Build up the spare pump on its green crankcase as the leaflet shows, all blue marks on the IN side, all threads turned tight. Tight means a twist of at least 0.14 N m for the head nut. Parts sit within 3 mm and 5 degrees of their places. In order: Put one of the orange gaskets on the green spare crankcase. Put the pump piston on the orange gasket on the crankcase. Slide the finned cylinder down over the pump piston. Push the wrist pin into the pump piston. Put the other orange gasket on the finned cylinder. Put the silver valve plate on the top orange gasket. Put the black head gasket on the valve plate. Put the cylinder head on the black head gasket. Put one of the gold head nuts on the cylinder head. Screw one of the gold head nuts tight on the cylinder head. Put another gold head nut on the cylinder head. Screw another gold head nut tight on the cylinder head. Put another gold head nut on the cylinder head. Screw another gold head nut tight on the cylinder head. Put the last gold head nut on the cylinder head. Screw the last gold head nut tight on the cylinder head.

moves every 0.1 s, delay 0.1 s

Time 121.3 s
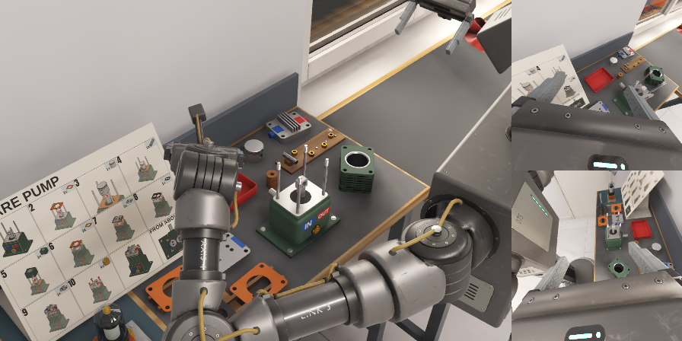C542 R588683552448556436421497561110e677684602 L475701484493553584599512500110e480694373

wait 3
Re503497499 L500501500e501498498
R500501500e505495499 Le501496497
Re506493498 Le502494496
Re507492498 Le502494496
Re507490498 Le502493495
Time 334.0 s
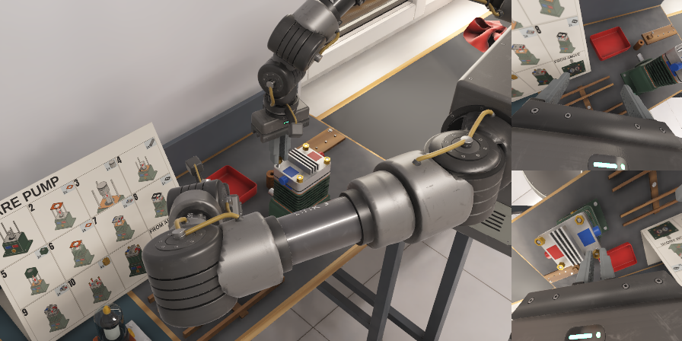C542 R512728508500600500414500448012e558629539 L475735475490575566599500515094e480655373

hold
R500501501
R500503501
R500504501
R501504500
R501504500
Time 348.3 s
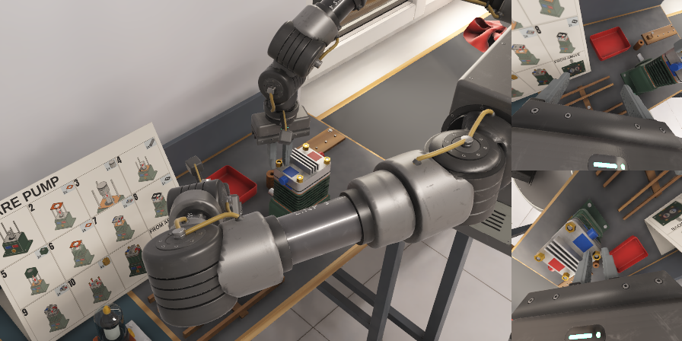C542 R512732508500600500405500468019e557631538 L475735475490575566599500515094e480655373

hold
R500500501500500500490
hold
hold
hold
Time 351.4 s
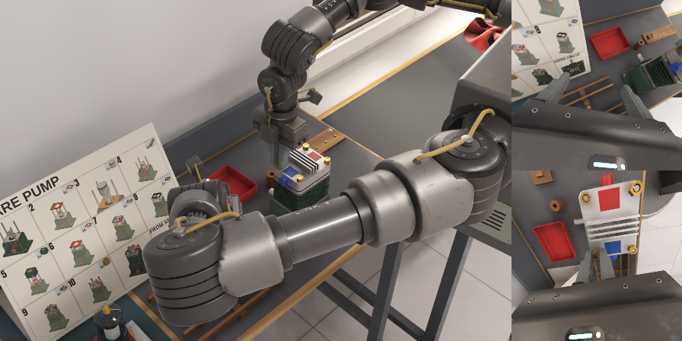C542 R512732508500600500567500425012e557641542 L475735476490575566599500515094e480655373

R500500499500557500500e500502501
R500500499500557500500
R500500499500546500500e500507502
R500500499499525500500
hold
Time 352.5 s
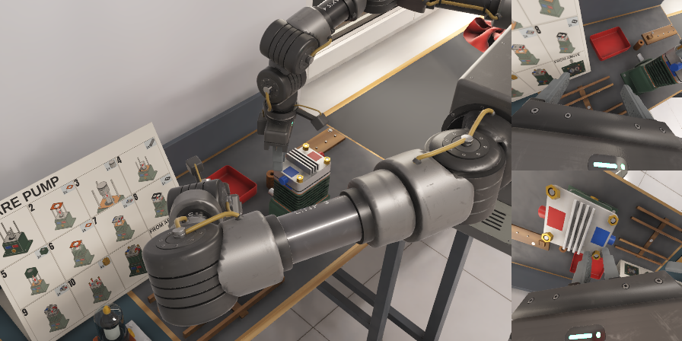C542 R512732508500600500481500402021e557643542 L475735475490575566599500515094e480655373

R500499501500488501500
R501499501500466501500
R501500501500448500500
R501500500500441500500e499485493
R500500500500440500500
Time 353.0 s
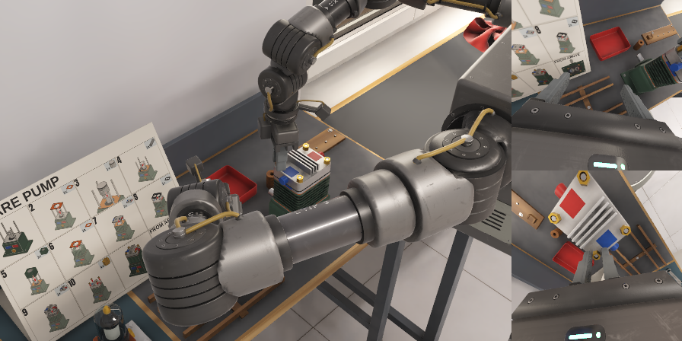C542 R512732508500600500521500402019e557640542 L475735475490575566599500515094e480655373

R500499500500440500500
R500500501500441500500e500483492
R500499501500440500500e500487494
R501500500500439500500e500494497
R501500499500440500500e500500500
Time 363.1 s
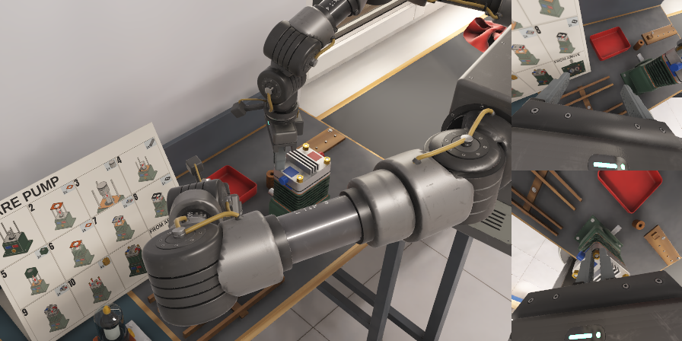C542 R512732508500600500494500600012e557638541 L475735476490575566599500515094e480655373

R501500499500558500500
R501500499500559500500e500500500
R501500499500558500500e500498500
R501500499500558500500e500498500
R500500499500558500500e500501501
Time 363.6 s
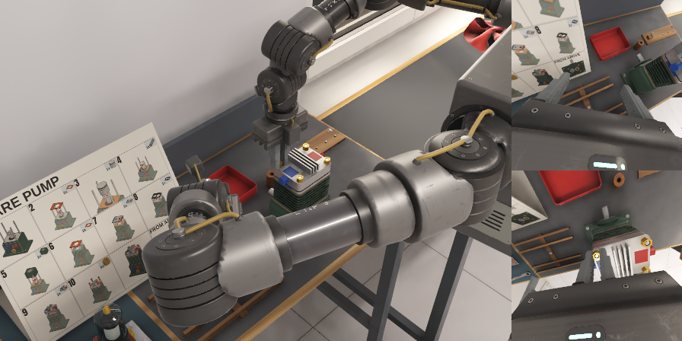C542 R512732508500600500582500557012e557641542 L475735476490575566599500515094e480655373

R500500499500558500500e500502501
R500500499500558500500e500502501
R500500499500558500500e500499500
R500500499500558500500e500499500
R500500499500558500500e500499500
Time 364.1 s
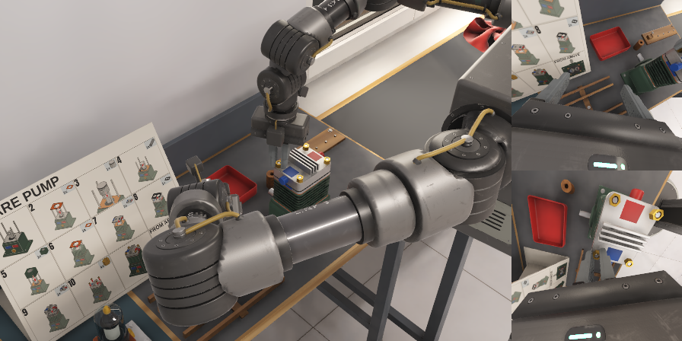C542 R512732508500600500592500460012e557641542 L475735476490575566599500515094e480655373

R500500499500559500500e500500500
R500500499500552500500e500500500
R500500499500541500500
R500500499500531500500
R500500499500523500500
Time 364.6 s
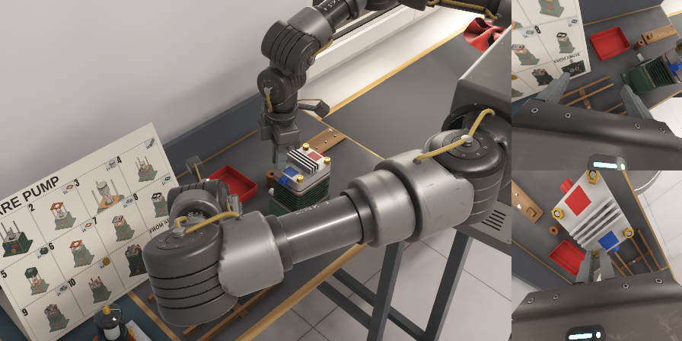C542 R512732508500600500525500403012e557641542 L475735476490575566599500515094e480655373

R501500499500514500500
R501500499500507500500
hold
hold
R501500499499501500510
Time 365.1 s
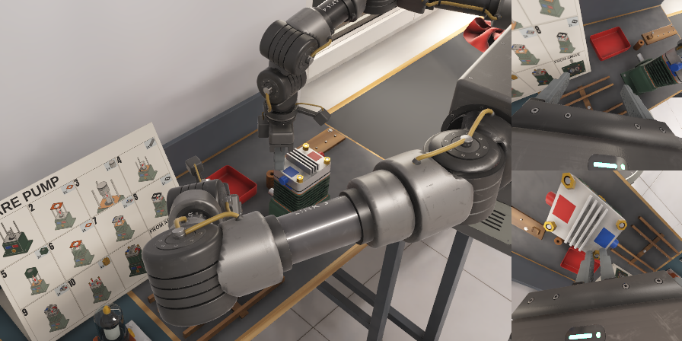C542 R512732508500600501503501400012e557643543 L475735475490575566599500515094e480655373

R501500499499501500508
hold
hold
hold
hold
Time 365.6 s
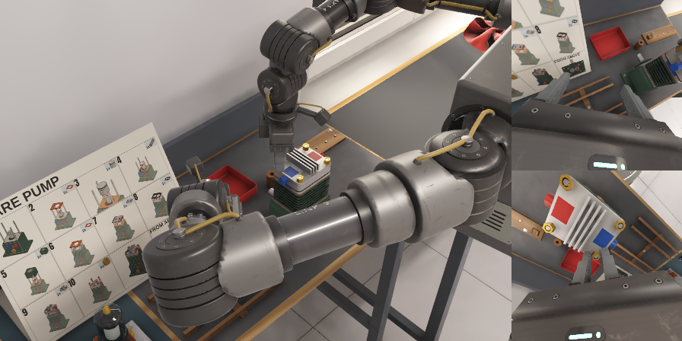C542 R512732508500600500502500400020e557644543 L475735475490575566599500515094e480655373

hold
hold
R500489500e501483499
R500479503501500501516e503473501
R504476516502500505500e510471517
R508482531503500510537e518481536
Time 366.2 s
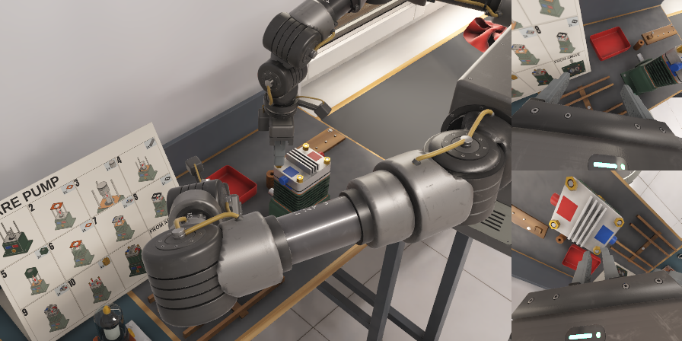C542 R512727509499600501502501400026e558638543 L475735475490575566599500515094e480655373

R511486542504500512500
R514488546503500512523
R516490546502500512500
R515490543502500511500
R513491535502500509500
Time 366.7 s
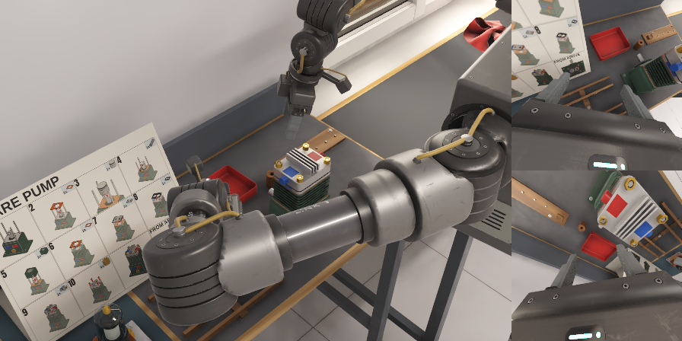C542 R517721528480598505502505400070e570631565 L475735476490575566599500515094e480655373

R510493526501499506500e523494524
R505496514
R502498505500500501500
hold
hold
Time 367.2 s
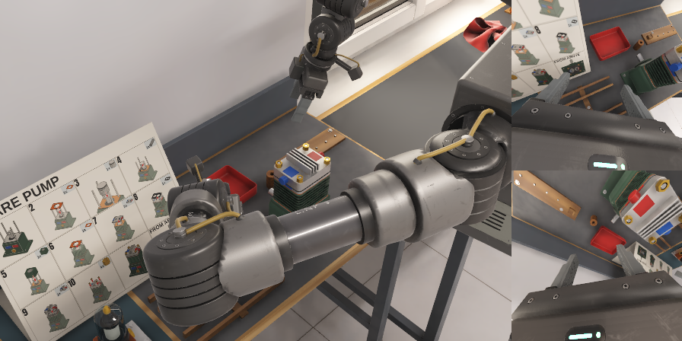C542 R521718539471595506502507400070e579629576 L475735476490575566599500515094e480655373

hold
hold
hold
hold
hold
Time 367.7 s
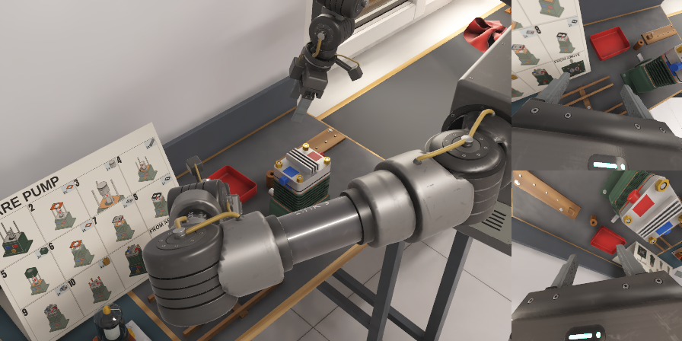C542 R521718539471595506501507400070e579629576 L475735475490575566599500515094e480655373

hold
R500500500
hold
hold
hold
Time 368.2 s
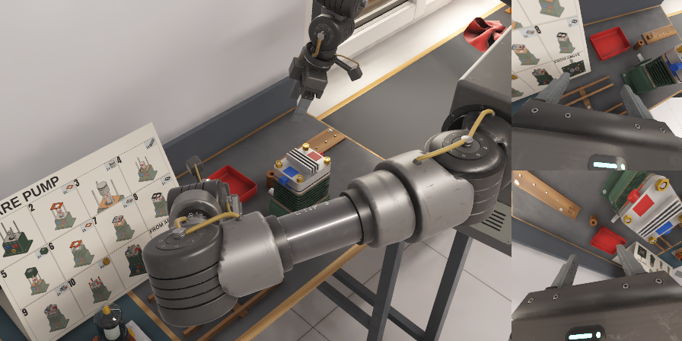C542 R521718539471595506501507400070e579629576 L475735475490575566599500515094e480655373

hold
hold
hold
hold
hold
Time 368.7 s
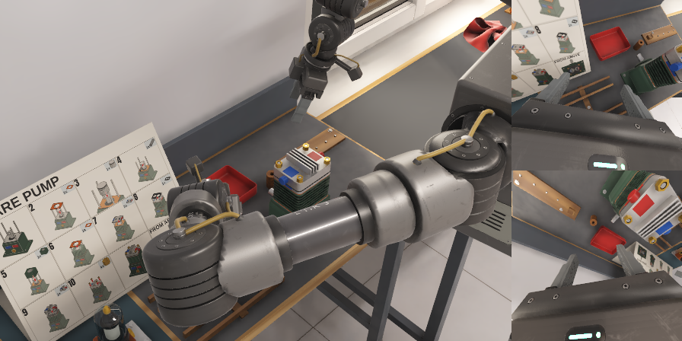C542 R521718539471595506501507400070e579629576 L475735475490575566599500515094e480655373

done
